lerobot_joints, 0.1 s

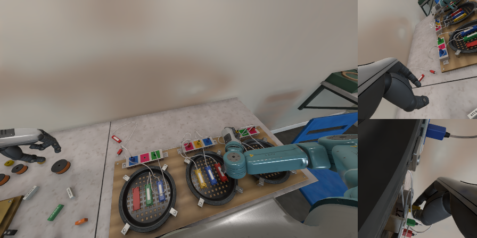R joints 44 61 -88 128 -29 -106 50, 408 -384 40, 24 -85 -47, 97 17 19, 0, tips 9 43 122, 15 63 127, 7 45 63. L joints 100 84 -92 112 111 -58 -37, 438 330 169, 0 -1 -100, -50 86 -1, 14, tips 15 -26 124, 15 -67 126, 6 -44 74. Torso joints 263. Base. Head -16 48. Camera 161 -20 524, 64 -18 -74, -27 -96 0
{"right_j1.pos": 44.4, "right_j2.pos": 61.0, "right_j3.pos": -88.2, "right_j4.pos": 128.4, "right_j5.pos": -29.3, "right_j6.pos": -105.6, "right_j7.pos": 50.2, "right_grip.pos": 0, "right_thumb_x.pos": 8.6, "right_thumb_y.pos": 43.1, "right_thumb_z.pos": 121.7, "right_index_x.pos": 14.9, "right_index_y.pos": 62.9, "right_index_z.pos": 127.0, "right_middle_x.pos": 6.7, "right_middle_y.pos": 44.8, "right_middle_z.pos": 63.0, "left_j1.pos": 100.5, "left_j2.pos": 83.5, "left_j3.pos": -92.3, "left_j4.pos": 112.4, "left_j5.pos": 111.3, "left_j6.pos": -57.7, "left_j7.pos": -37.5, "left_grip.pos": 14, "left_thumb_x.pos": 14.8, "left_thumb_y.pos": -26.5, "left_thumb_z.pos": 124.5, "left_index_x.pos": 15.0, "left_index_y.pos": -67.1, "left_index_z.pos": 125.6, "left_middle_x.pos": 6.3, "left_middle_y.pos": -43.5, "left_middle_z.pos": 74.3, "t1.pos": 263.3, "forward.pos": 0.0, "left.pos": 0.0, "turn_left.pos": 0.0, "pan.pos": -15.9, "tilt.pos": 47.9}

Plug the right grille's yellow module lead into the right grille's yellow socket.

{"right_j1.pos": 43.5, "right_j2.pos": 60.8, "right_j3.pos": -89.4, "right_j4.pos": 126.6, "right_j5.pos": -30.8, "right_j6.pos": -105.5, "right_j7.pos": 50.9, "right_grip.pos": 0, "right_thumb_x.pos": 17.3, "right_thumb_y.pos": 60.2, "right_thumb_z.pos": 114.8, "right_index_x.pos": 20.5, "right_index_y.pos": 33.6, "right_index_z.pos": 115.3, "right_middle_x.pos": 6.7, "right_middle_y.pos": 44.8, "right_middle_z.pos": 63.6, "left_j1.pos": 100.6, "left_j2.pos": 83.3, "left_j3.pos": -92.2, "left_j4.pos": 112.5, "left_j5.pos": 111.1, "left_j6.pos": -57.8, "left_j7.pos": -37.0, "left_grip.pos": 14, "left_thumb_x.pos": 15.3, "left_thumb_y.pos": -26.9, "left_thumb_z.pos": 123.9, "left_index_x.pos": 15.6, "left_index_y.pos": -67.0, "left_index_z.pos": 125.1, "left_middle_x.pos": 6.2, "left_middle_y.pos": -43.6, "left_middle_z.pos": 74.4, "t1.pos": 262.6, "forward.pos": -0.1, "left.pos": 0.1, "turn_left.pos": 0.0, "pan.pos": -15.7, "tilt.pos": 47.9}
